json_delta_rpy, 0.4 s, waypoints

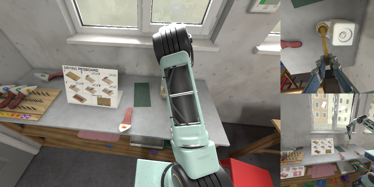R 661 -44 238, 4 -33 -94, 99 14 0, 13. Base. Head 6 49. Camera -2 143 764, 66 7 -75, 10 -99 0

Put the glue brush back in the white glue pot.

{"arm": {"position": {"x": 0.8, "y": -6.3, "z": -38.8}, "rotation": {"roll": 5.9, "pitch": 0.6, "yaw": 0.0}, "grip": 0.07}, "base": {"forward": 0.0, "left": -0.1, "turn_left": 0.0}, "head": {"pan": -0.2, "tilt": -0.1}}
